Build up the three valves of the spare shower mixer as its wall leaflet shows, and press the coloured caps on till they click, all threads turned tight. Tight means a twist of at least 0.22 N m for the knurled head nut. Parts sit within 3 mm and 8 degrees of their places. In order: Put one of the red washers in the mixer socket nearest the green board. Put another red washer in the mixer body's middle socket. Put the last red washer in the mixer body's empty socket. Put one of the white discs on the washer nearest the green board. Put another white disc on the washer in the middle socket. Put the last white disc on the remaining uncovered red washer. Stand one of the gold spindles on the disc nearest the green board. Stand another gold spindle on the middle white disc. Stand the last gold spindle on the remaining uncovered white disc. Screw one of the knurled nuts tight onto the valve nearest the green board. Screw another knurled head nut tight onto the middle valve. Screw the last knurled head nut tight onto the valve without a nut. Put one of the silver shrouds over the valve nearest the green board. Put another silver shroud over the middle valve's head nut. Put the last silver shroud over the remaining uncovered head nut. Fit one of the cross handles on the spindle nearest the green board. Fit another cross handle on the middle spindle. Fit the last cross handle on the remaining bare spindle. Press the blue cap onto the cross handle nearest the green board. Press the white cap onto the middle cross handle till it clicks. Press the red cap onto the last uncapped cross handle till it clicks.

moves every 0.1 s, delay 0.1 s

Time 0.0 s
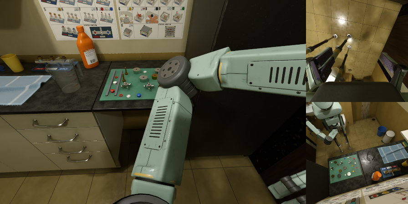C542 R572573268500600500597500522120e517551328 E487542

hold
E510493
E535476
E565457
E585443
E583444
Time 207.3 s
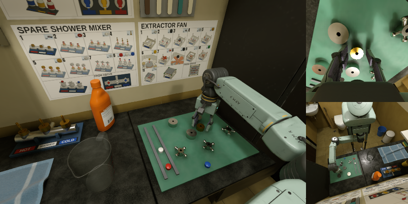C535 R557615367500600500577500436051e577566279 E487534

hold
hold
R500500500500500500475
hold
hold
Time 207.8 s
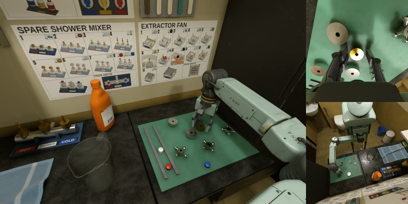C535 R557616367500600500577500436044e577566279 E487534

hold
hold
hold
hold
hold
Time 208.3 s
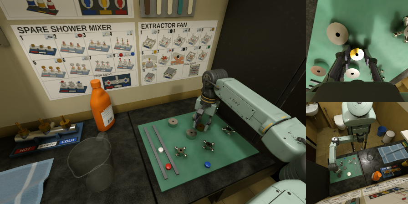C535 R557616367500600500577500436037e577566279 E487534

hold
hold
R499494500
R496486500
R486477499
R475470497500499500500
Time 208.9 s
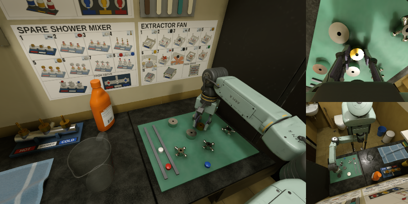C535 R557613367500600500577500436037e577565280 E487534

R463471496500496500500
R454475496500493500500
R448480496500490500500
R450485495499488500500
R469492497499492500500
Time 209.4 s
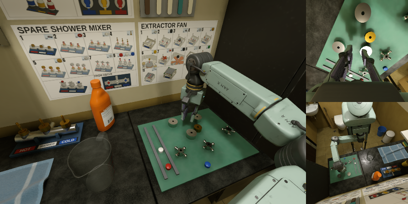C535 R534598365500600501584500446026e572556286 E487534

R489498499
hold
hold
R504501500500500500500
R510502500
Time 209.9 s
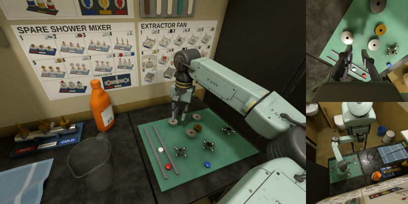C535 R528597364500600500586500450026e571556287 E487534

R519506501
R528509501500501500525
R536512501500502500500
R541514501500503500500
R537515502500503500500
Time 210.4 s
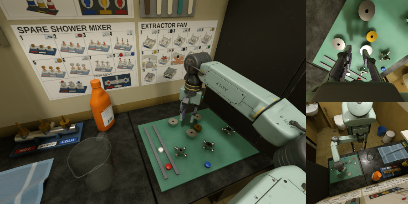C535 R542602365500600500585500448038e575560282 E487534

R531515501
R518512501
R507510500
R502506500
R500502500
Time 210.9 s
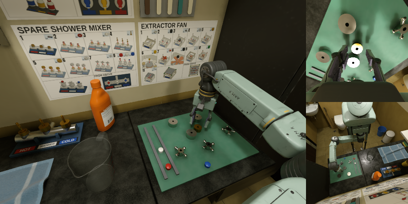C535 R553608365500600500584500446051e577564279 E487534

hold
hold
hold
R500503501500501500500
R500506501
R500512501
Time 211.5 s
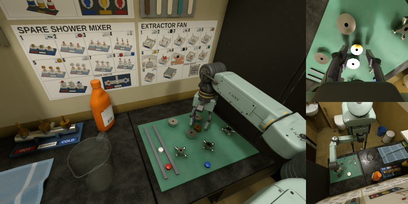C535 R553609365500600500584499445051e577564279 E487534

R501515500
R501513500
R500509500
R499505500
R500502500
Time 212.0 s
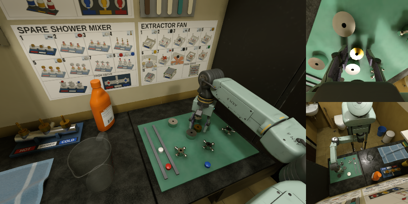C535 R554615365500600500584499445051e578567279 E487534

hold
R500500500500500500475
hold
hold
hold
hold
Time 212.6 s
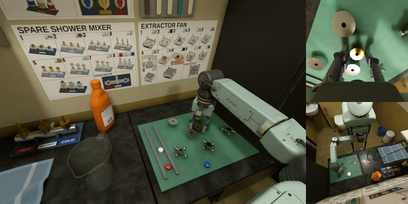C535 R554616365500600500584499445040e578567279 E487534

hold
hold
hold
hold
hold
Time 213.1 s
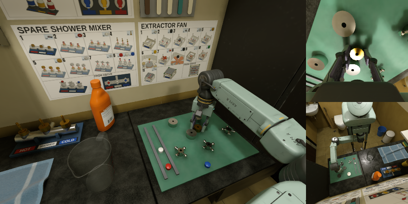C535 R553616365500600500584499445037e578567279 E487534

R500493500
R497485500
R488474499
R477467498
R464467498500497500500
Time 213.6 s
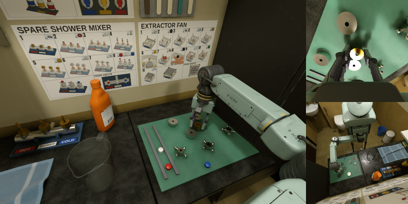C535 R550608365500600500584500445037e576562281 E487534

R454472497500495500500
R448479497500492500500
R446484497500489500500
R445489496499488501500
R444491496499488501500
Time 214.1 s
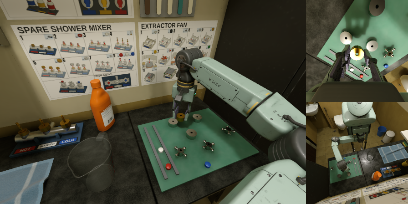C535 R524595363501600500591499458037e569555290 E487534

R444493496500488500500
R443495495500488500500
R445496495500488501500e478492523
R443496493500487501500
R443496491500488501500
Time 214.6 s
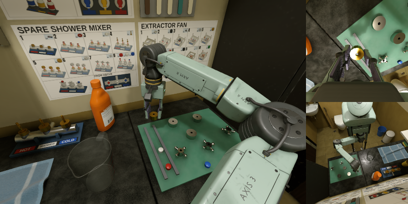C535 R494592361501600500598499479037e557551302 E487534

R444497490500488501500
R446497488500488500500
R446498486500488500500
R445498484500489501500
R446498483500489501500
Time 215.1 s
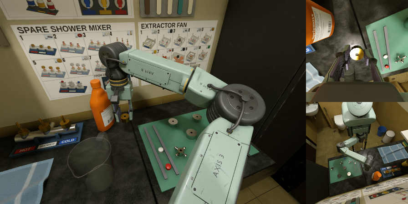C535 R467591355501600500600499500037e544549313 E487534

R448498481500489500500e465493516
R448499479500490500500e463492514
R448499477500490501500
R448499476500490501500
R450499475500490501500
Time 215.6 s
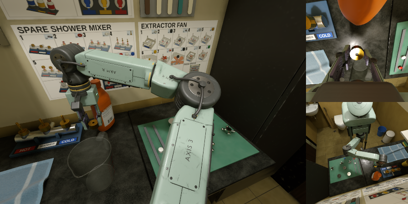C535 R435590342501600500598499521037e519545323 E487534

R451500474500489501500
R450500473500489501500
R448500474500489500500
R449499477500490500500
R448498479500490501500
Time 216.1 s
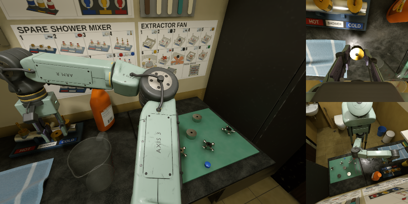C535 R411590330501600500592499538037e499545326 E487534

R447497484501491501500e449498494
R445496491501492501500
R446494504500495501500
R449493518500497501500
R458491534500497501500
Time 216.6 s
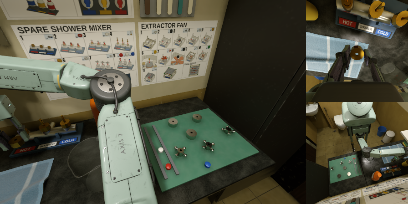C535 R380588324501600500585499552037e465546321 E487534

R467490544501497501500
R477493544
R482497538502499501500
R488504525
R494509515
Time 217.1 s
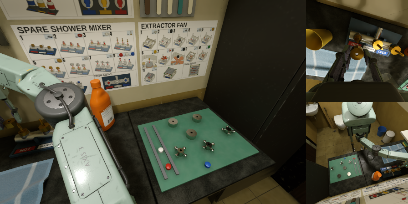C535 R365585342500600499583500555037e446550312 E487534

R498511508501500500500
R500510504
R501506501
R501502501
hold
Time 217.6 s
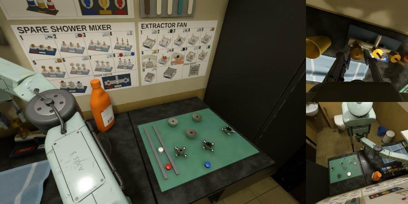C535 R363589346500600501583499556037e443553312 E487534

hold
hold
R500502499
R500505499
R500507500
R500508500
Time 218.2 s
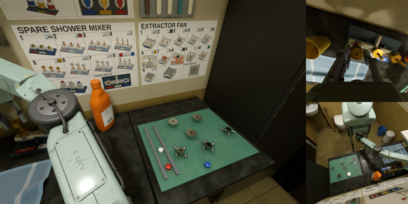C535 R363590346500600501583500556037e444553312 E487534

R500511500
R500514500
R500514500
R500512500
R500508500
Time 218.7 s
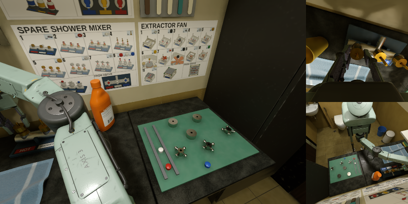C535 R363597346500600501583500556037e446556315 E487534

R500505500
R500502500
R500501500
hold
hold
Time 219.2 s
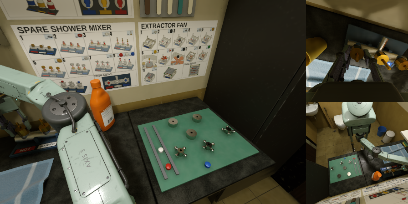C535 R363599346500600500583500556037e447557316 E487534

R500502500
R500503500500503500500
R500503500500516500500
R500502500500531500500
R500502500500544500500
R500502500500552500500
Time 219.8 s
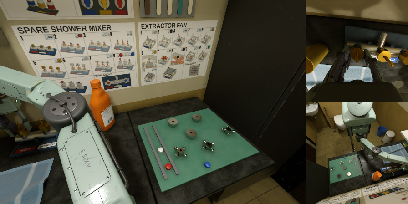C535 R363600346500600500596500528037e446557316 E487534

R500502500500555500500
R500502500500555500500
R500502500500556500500
R500502500500556500500
R500502500500556500500
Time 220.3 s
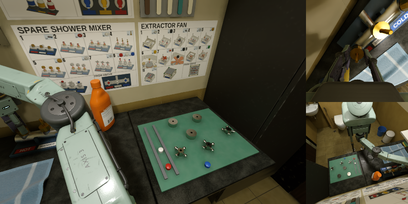C535 R363600346500600500575500433037e447556315 E487534

R500502500500555500500
R500502500500556500500e500495499
R500502500500556500500
R500502500500555500500
R500502500500553500500
